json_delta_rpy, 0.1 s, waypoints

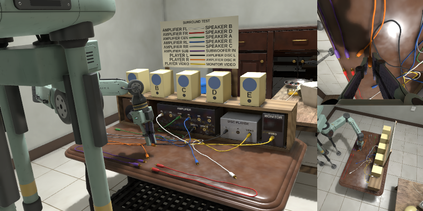R 624 9 63, -4 -22 -98, 99 -17 0, 10. Base. Camera -380 -588 562, 85 45 -28, 45 -89 -8

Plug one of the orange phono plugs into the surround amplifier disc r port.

{"arm": {"position": {"x": 27.7, "y": -25.4, "z": 49.5}, "rotation": {"roll": -0.5, "pitch": 0.2, "yaw": 18.5}, "grip": 0.00}, "base": {"forward": 0.4, "left": 0.5, "turn_left": 0.0}}
